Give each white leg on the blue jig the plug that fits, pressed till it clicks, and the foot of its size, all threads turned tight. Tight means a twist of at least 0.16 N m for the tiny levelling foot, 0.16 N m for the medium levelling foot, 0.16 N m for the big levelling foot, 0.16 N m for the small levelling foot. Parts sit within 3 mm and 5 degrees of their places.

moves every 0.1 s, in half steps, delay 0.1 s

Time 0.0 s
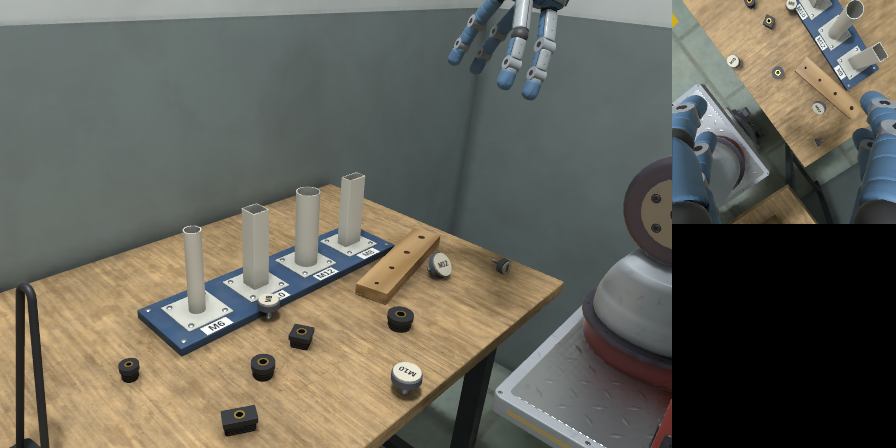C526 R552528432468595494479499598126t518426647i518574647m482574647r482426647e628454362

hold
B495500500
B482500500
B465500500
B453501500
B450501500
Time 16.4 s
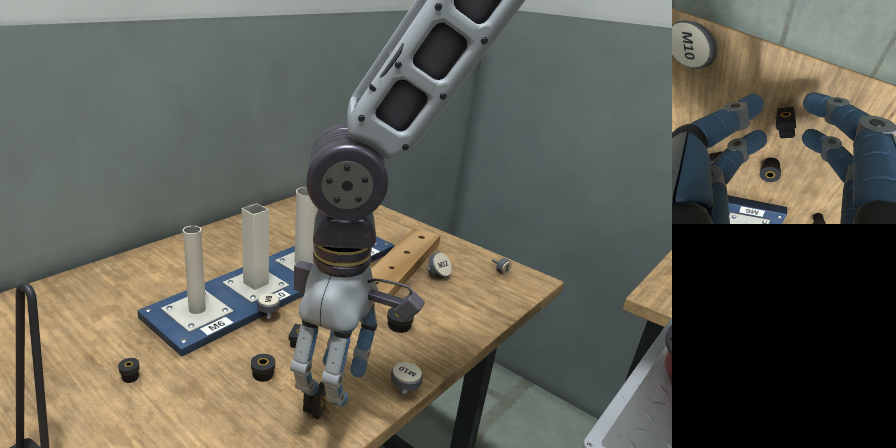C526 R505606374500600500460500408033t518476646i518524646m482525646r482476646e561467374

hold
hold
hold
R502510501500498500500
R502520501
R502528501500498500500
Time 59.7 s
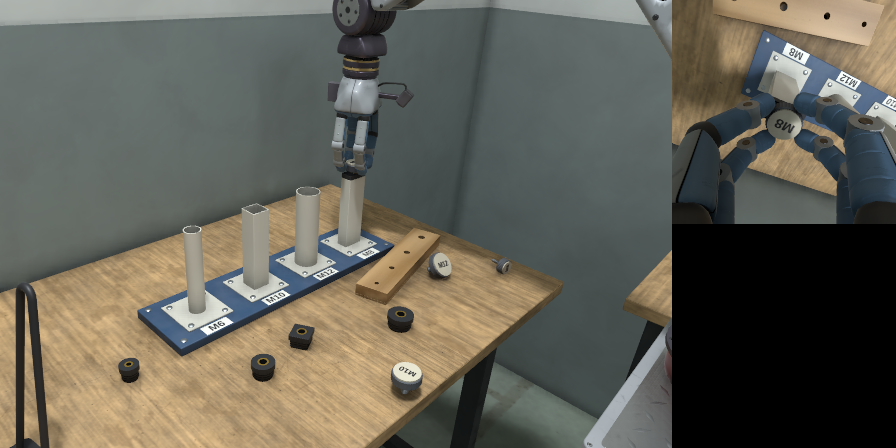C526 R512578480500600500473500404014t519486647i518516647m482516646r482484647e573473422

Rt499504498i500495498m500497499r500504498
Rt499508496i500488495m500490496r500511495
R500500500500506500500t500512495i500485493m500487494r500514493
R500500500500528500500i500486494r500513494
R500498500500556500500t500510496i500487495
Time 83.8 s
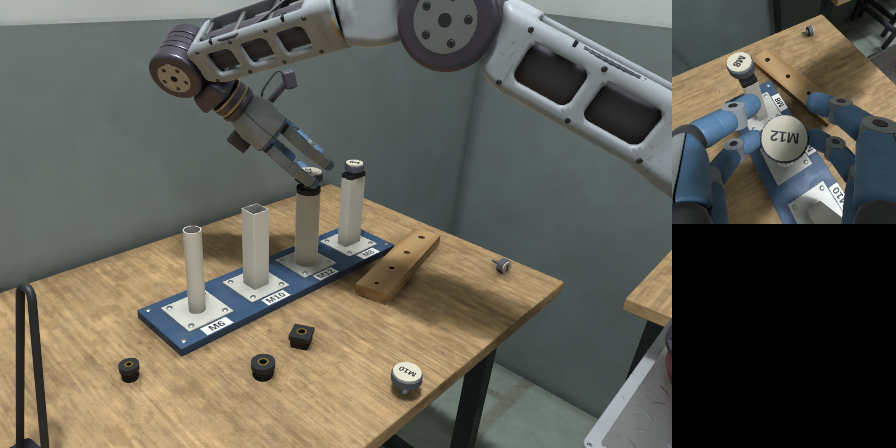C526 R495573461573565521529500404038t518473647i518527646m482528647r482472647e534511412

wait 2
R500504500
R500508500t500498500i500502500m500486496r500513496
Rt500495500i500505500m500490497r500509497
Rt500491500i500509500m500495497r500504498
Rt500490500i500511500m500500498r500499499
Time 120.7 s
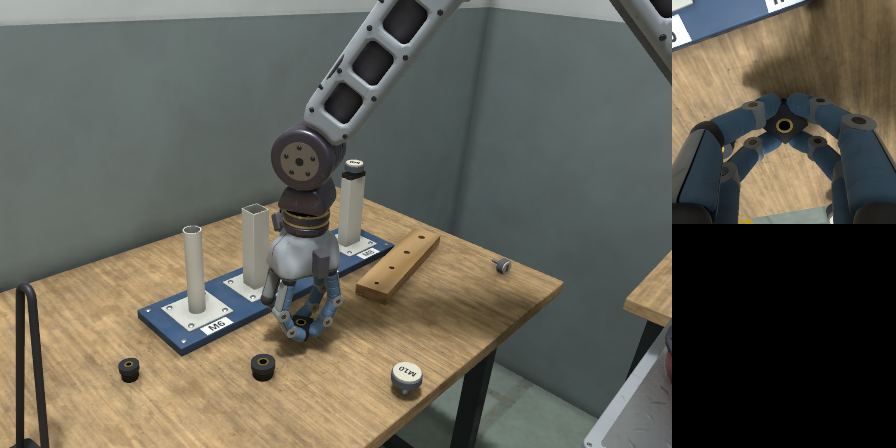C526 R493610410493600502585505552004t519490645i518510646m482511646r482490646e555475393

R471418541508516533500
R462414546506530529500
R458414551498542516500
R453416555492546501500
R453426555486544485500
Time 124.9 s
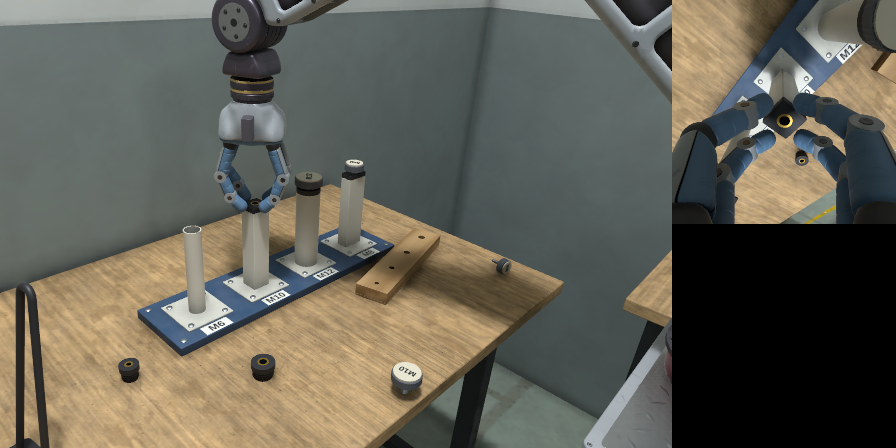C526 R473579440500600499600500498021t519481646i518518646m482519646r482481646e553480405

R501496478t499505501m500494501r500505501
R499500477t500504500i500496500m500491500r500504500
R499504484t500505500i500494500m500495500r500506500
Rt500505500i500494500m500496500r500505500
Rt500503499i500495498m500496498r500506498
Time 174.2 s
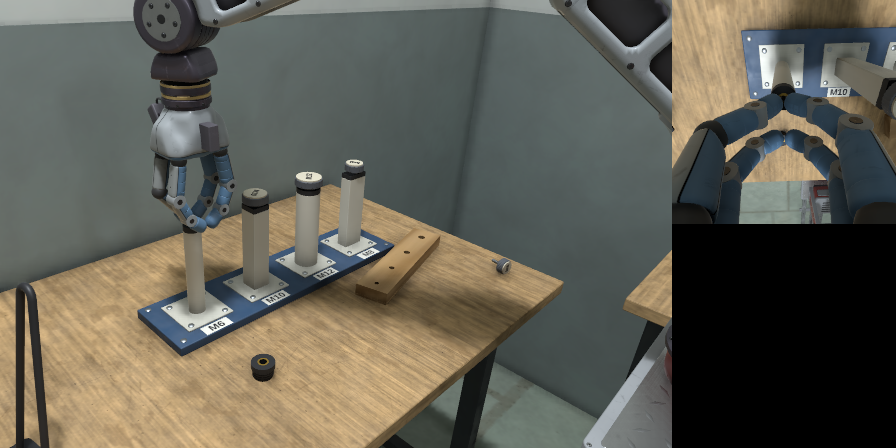C526 R458577417502600500569498572004t518490646i518510646m482509646r482490646e544487395

hold
R502496501500498500500t500498500i500502500m500502500r500498500
R509478504500492503500t500494500i500505500m500505500r500495500
R523458506501484508500t500491500i500509500m500509500r500491501
R554450517506472516500t500489500i500511500m500511500r500489500
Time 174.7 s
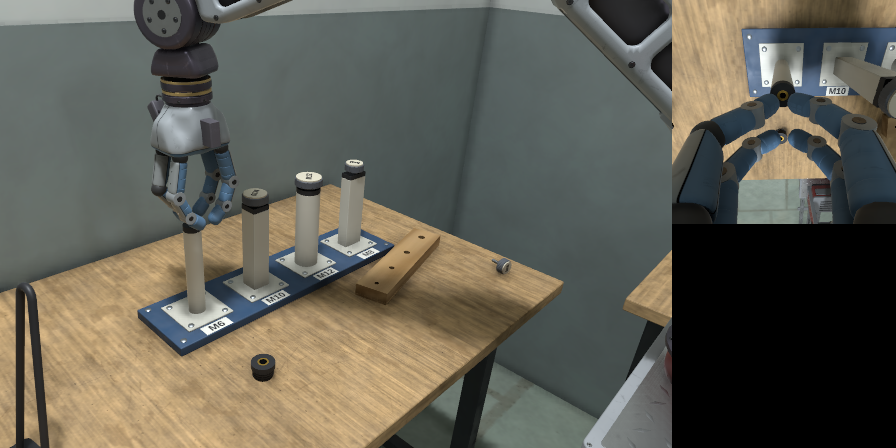C526 R459574418501600500566499575011t518486647i518513646m482513646r482487646e547483394

R586458528511460525500t500489500i500512500m500512500r500488500
R611470538519448531500t500491500i500510500m500510500r500490500
R620482539525440533500
R622492539530434527500i500503500m500503500r500497500
R624498540535432520500
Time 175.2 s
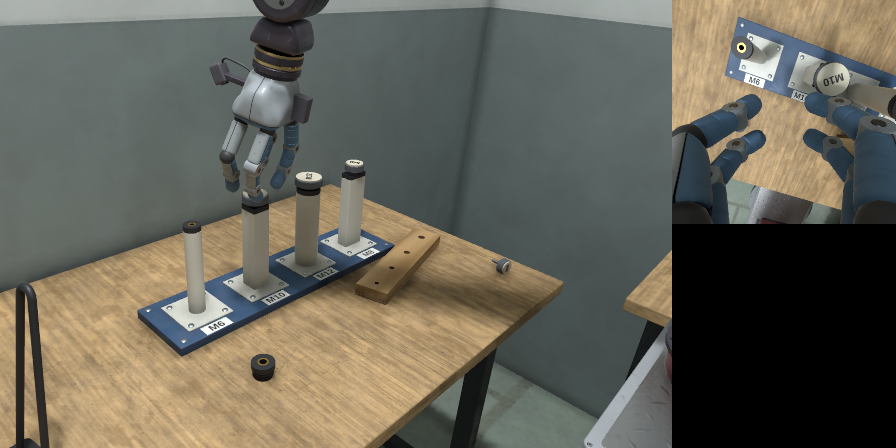C526 R479566425477597509535499594037t518473647i518526646m482527647r482474646e572462392

R622504539537430507500
R621506541538430495500
R617512540538428485500
R618516541537426480500
R617520540536424474500
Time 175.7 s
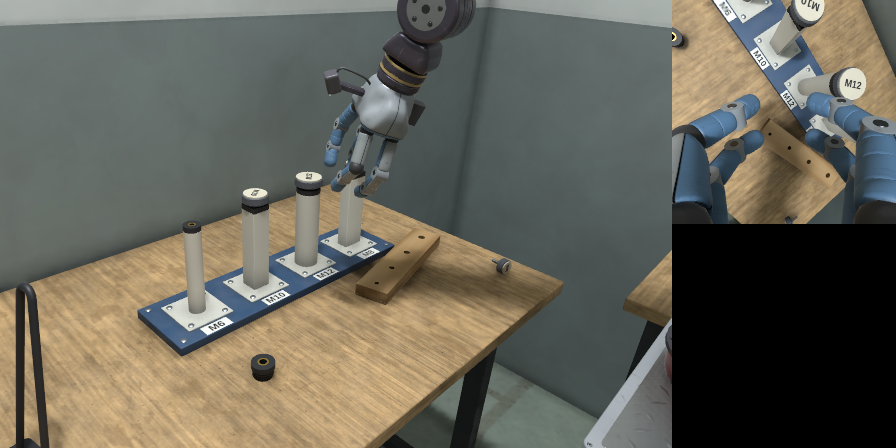C526 R513567437463591521468467589039t518472647i518527646m482527647r482473646e601451387

R617522540535424471500
R614524540534426470500
R616528541532426469500
R614534540531426468500
R612540539529428467500
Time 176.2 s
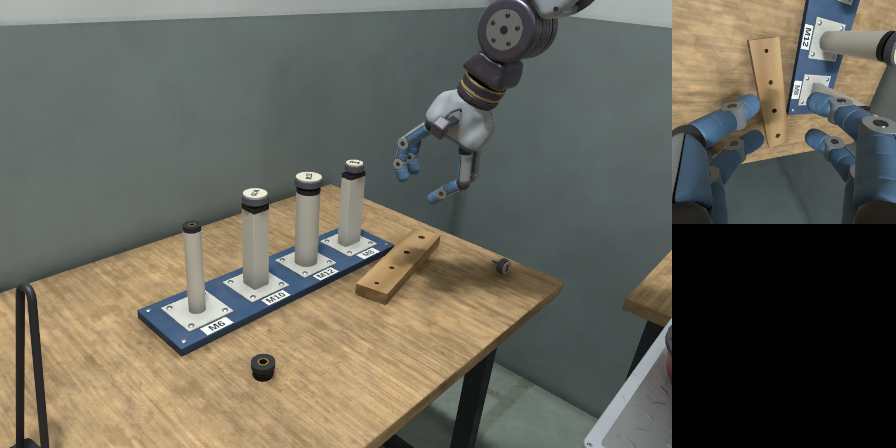C526 R540572447469591526419460543039t518472647i518527646m482527647r482473646e610449386

R610546540521430464500
R607550540512432459500
R601558538499434460500
R595566536491438461500
R581576534480442466500
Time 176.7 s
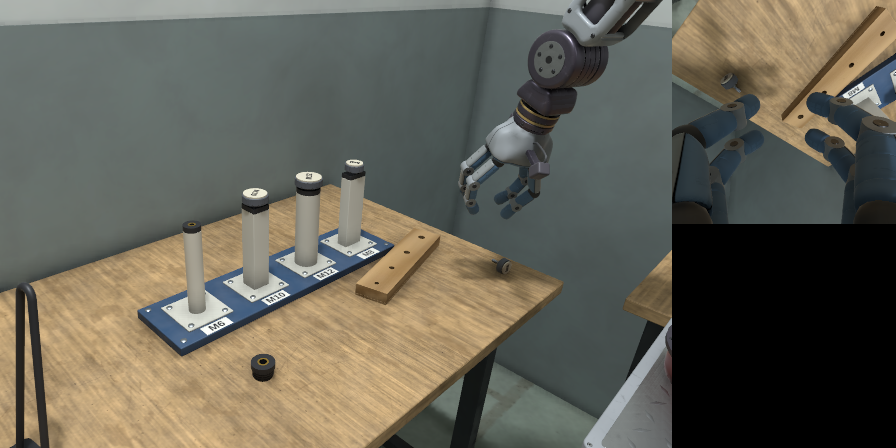C526 R571586458484596523404490475039t518472647i518527646m482527647r482473646e610451398

R566582528475448470500
R544580522476458478500
R525570513481470486500
R511554505486482492500
R504538501494490495500
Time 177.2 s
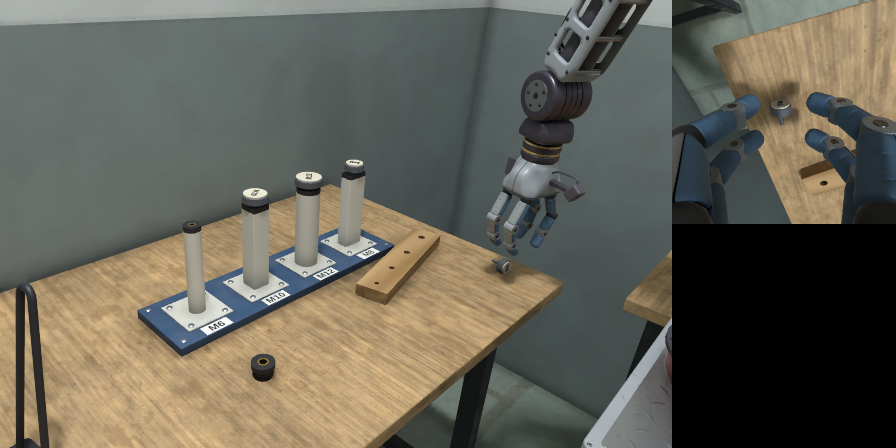C526 R584604463498600503418500443039t518472647i518527646m482527647r482473646e604459419

R500520500
hold
hold
hold
R500508503500504500500
R502518504500506500500
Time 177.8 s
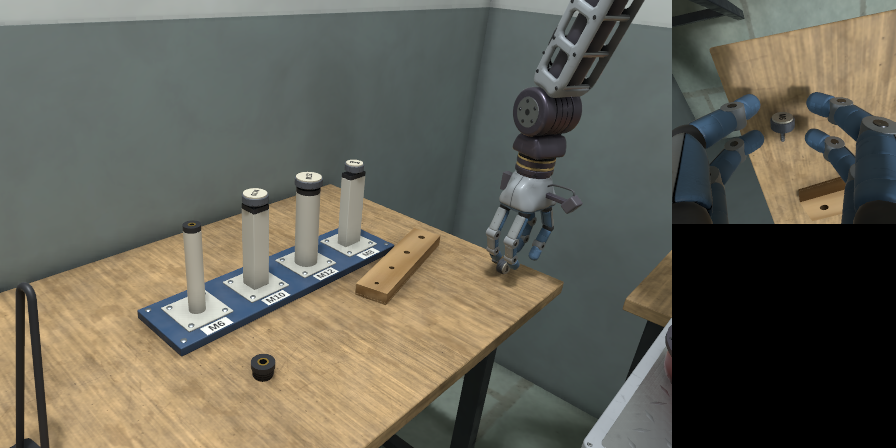C526 R584610463500600500420500440039t518472647i518527646m482527647r482473646e601463425

R500524503
R500524500
R500524500
R500522500t500502500i500499500m500498500r500501500
R500516500t500505500i500495500m500495500r500505500
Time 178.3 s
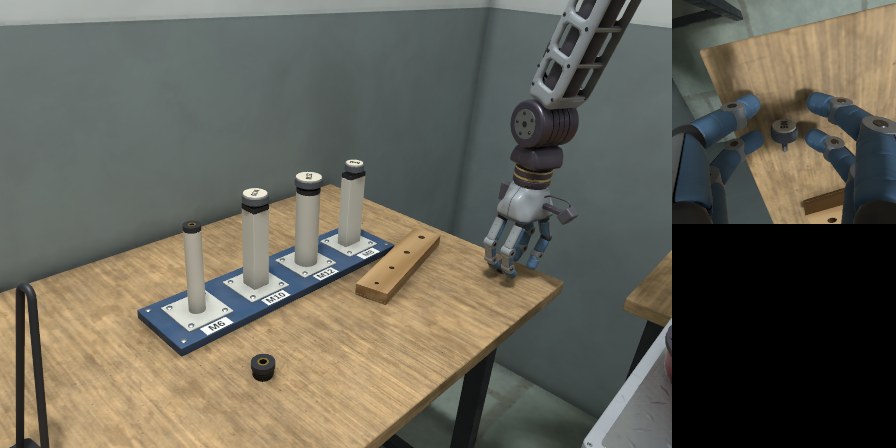C526 R585615463500600500419500442039t518472647i518527646m482527647r482473646e600466429

R500510500
Rt500505500i500495500m500495500
Rt500505500i500495500m500495500r500505500
R500500500t500505500i500495500m500495500
Rt500501500i500499500m500499500r500501500
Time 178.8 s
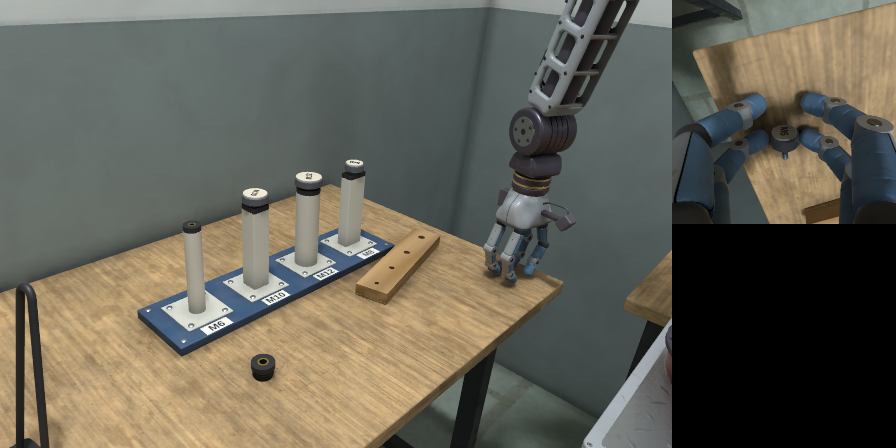C526 R585617463500600500419500442025t518480647i518521646m482521647r482478646e599467431

Rt500503499i500495498m500494498r500506498
Rt500507497i500489496m500487495r500512496
Rt500512495i500482493m500480492r500519493
Rr500519493
Ri500491497
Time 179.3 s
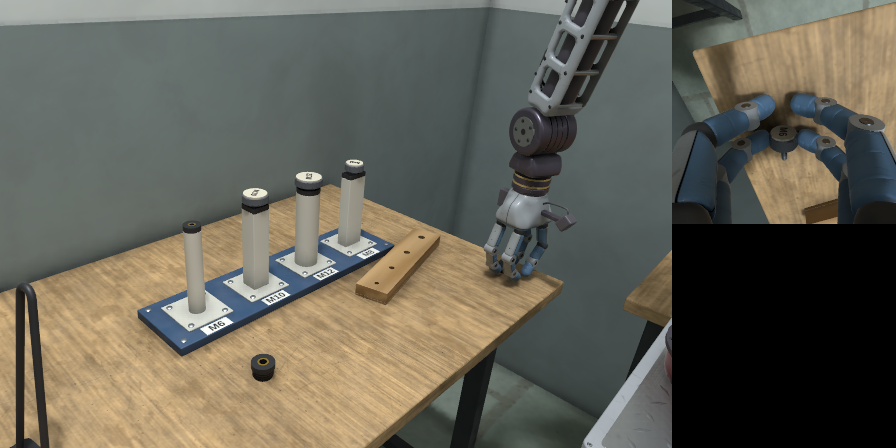C526 R585617463500600500419500442002t518490643i518507642m482518646r482480646e599467431

R500496500t500491504i500513506m500500501r500503501
R500480500502498501500
R497458498504492501500
R486434495509482501500m500498500r500505499
R473416490516470502500i500502500m500497500
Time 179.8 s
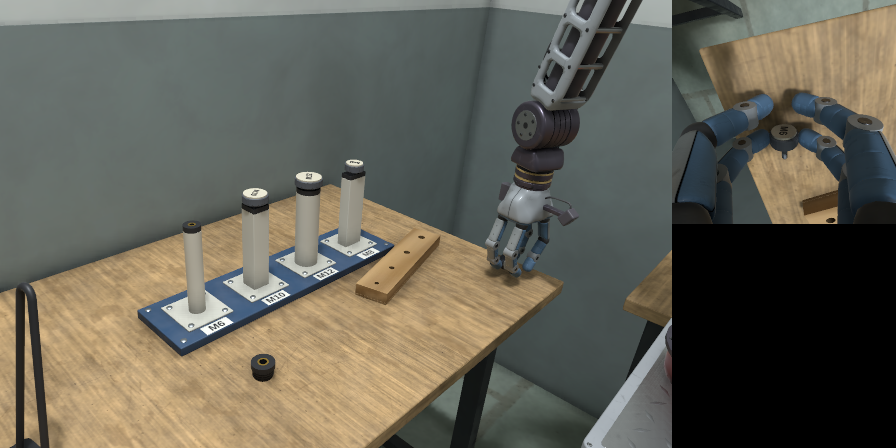C526 R584612463500600502421501439018t518483646i518517647m482520647r482479648e601462423

R451410482523458502500r500505499
R433412474528450503500m500495499r500505498
R418420470532444501500r500506498
R412428468535442496500m500494498
R410442467535444493500
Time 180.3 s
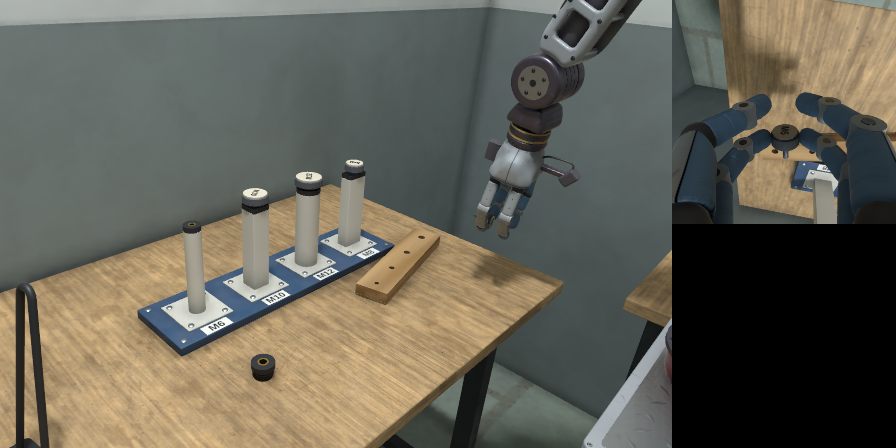C526 R568589458493597524452518414020t518482646i518518646m482521648r482481647e605451397

R415452468536448491500m500493498r500506498
R415460471537448487500m500493498
R409462469539446484500m500492497
R403462467542444479500
R395462464549442473500m500492497r500507497
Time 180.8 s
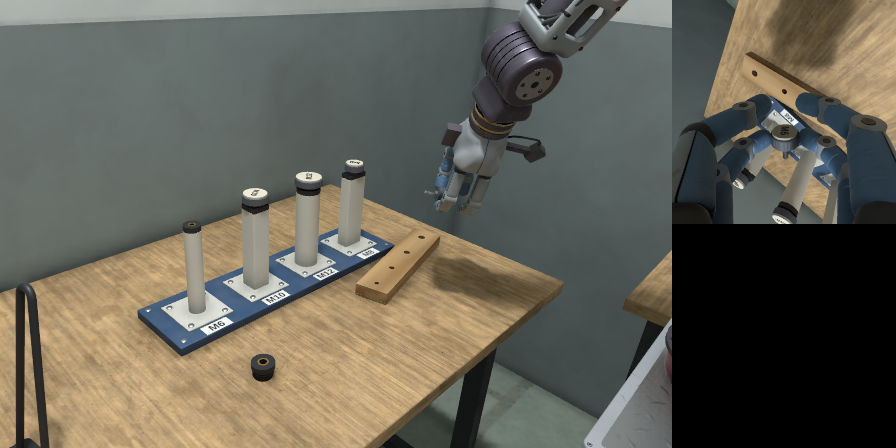C526 R548578450487587547494547412020t518482646i518518646m482520647r482480647e604450387

R391464463552442469500m500492497
R388468461553444464500r500508497
R388472461554448460500m500491497r500509497
R388478461556452457500
R388480461556458454500
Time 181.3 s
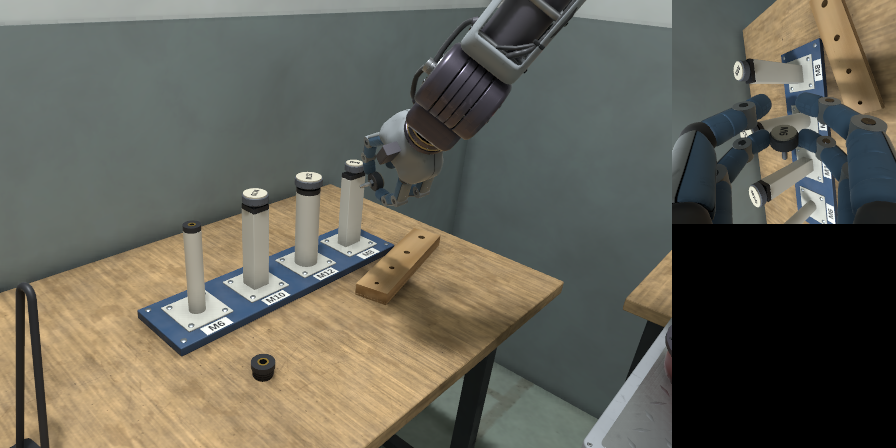C526 R517568440478561576554573457020t518482646i518518646m482519647r482480647e583455381

R386482460556464454500r500510497
R386486460554468453500
R386490460553474450500m500490497r500511497
R388494461552478451500
R385498461548482453500
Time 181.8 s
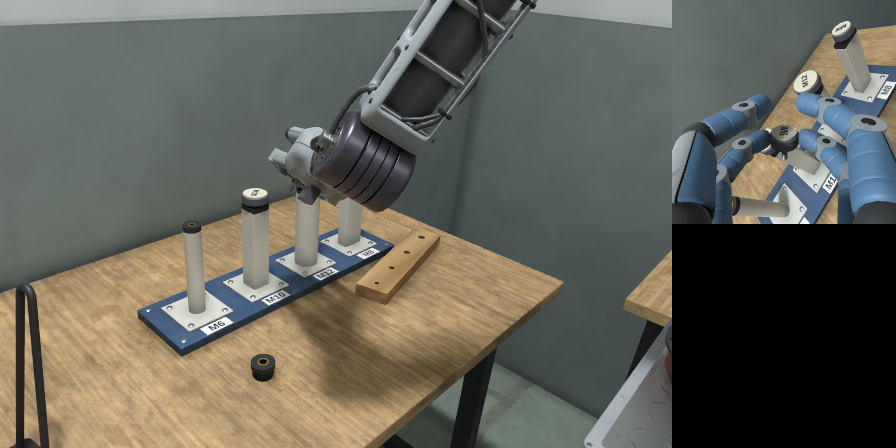C526 R490563431474533591585553505020t518482646i518518646m482519647r482480647e562467374

R388502464546488457500r500511497
R395510464541492460500m500489497r500512497
R409516469533494467500
R428522477526496477500
R448526483519498484500m500488497r500512496
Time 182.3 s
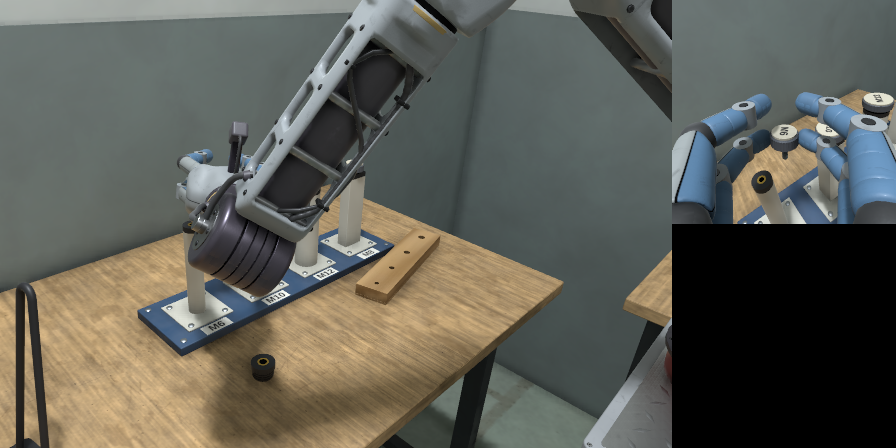C526 R461564421472506596596510527020t518482646i518518646m482520647r482481647e538491366

R471526489513498489500
R486518495507498493500r500513496
R497512500m500487496
Rr500513495
hold
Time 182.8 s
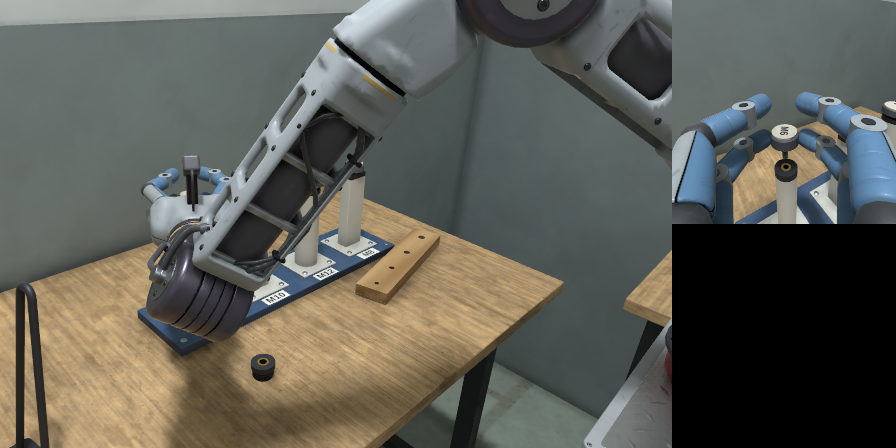C526 R455569419472499596596500528020t518482646i518518646m482520647r482481647e533498365

Rm500486496
R500500500m500486495r500513495
R500502500r500514495
R500506497
R500508497m500485495
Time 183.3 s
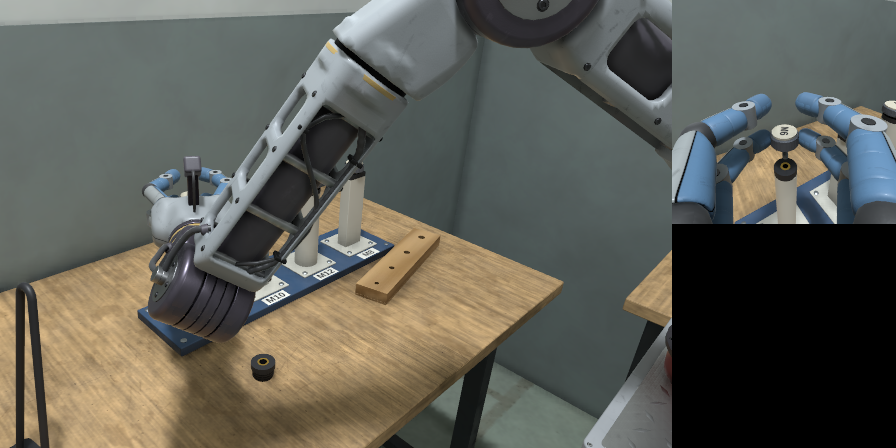C526 R455569419472500596596500528020t518482646i518518646m482520647r482481647e533498365

R501510498501500498500
R500510500
R500512500m500485494r500515494
R500512500
R500510500m500484494
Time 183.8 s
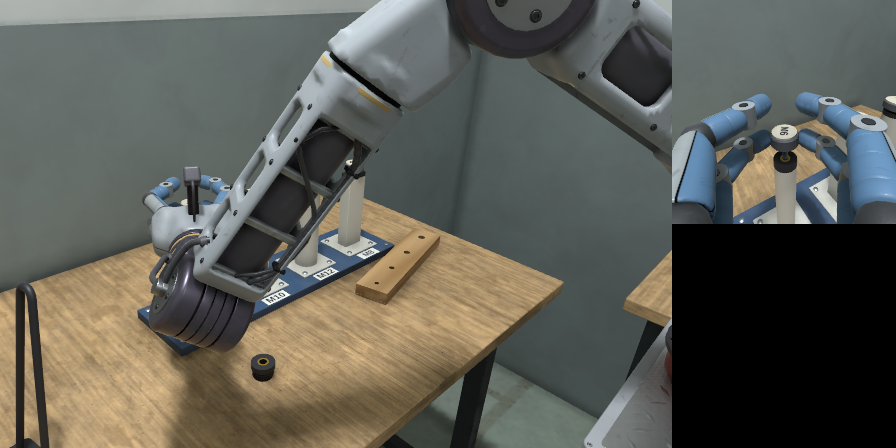C526 R455572418472499596596500528020t518482646i518518646m482519647r482481647e532499365

R500506500
hold
Rm500484494r500516494
hold
R500502500
R500508500
R500512500t500497500i500503500m500487494r500513494
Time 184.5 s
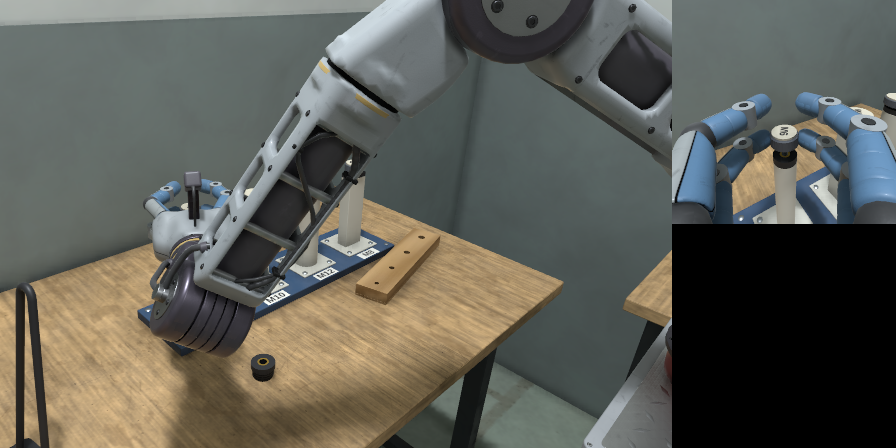C526 R455573418472499596596500528020t518482646i518518646m482519647r482481647e532500365

R500510500t500493500i500507500m500491495r500509495
Rt500490500i500510500m500495495r500504495
Rt500489500i500511500m500500497r500500497
Rt500493500m500502498r500498498
Rm500504499r500497499
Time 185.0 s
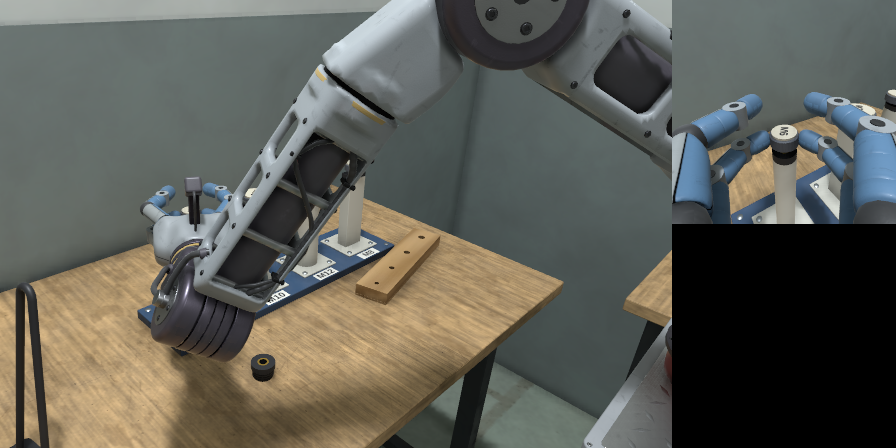C526 R455575419472499596596500528041t518471647i518528647m482521644r482479644e531502365

Rm500505500r500495500
Rm500507502r500492502
Rm500507503r500492503
Rm500506502
R499498502
